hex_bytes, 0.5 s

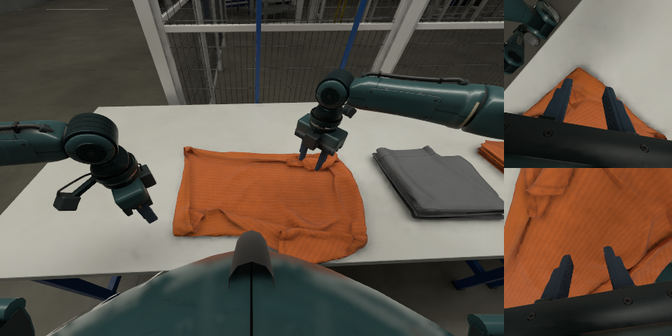R 164 392 379, -1 100 1, 70 1 -71, 43. L -241 399 230, 0 100 0, -59 0 81, 42. Base. Head 0 48. Camera 1340, 0 74 67, 100 0 0

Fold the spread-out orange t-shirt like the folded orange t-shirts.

5AA89187080980256D9C96777F888B8018094A69E6800800800800800
